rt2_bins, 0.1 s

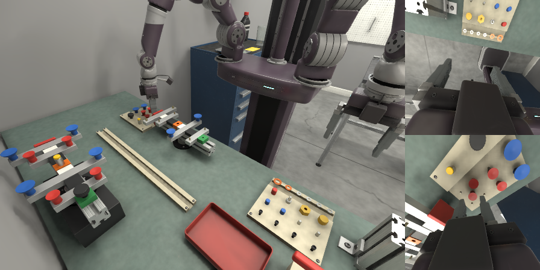R 407 -350 65, 0 0 -100, -50 -87 0, 34. L 320 370 219, 0 1 -100, 0 -100 -1, 94. Base. Camera 837 317 501, -61 -51 -61, -66 75 3

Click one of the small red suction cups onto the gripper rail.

0 128 128 123 128 128 128 162 128 128 128 128 128 128 0 128 128 128
